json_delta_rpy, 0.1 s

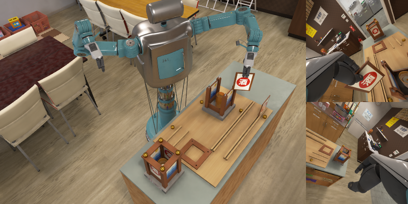R 240 -469 1355, 1 0 -100, 100 0 1, 20, tips 15 22 124, 15 71 126, 7 43 74. L 511 292 1165, 5 -3 -100, -74 67 -5, 0, tips 16 -38 124, 21 -54 125, 4 -52 125. Base. Camera 1279 -565 2101, -65 22 -73, 42 90 -10

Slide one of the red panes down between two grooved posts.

{"left": {"position": {"x": -14.9, "y": -2.5, "z": 3.6}, "rotation": {"roll": 0.0, "pitch": -0.3, "yaw": -4.3}}}
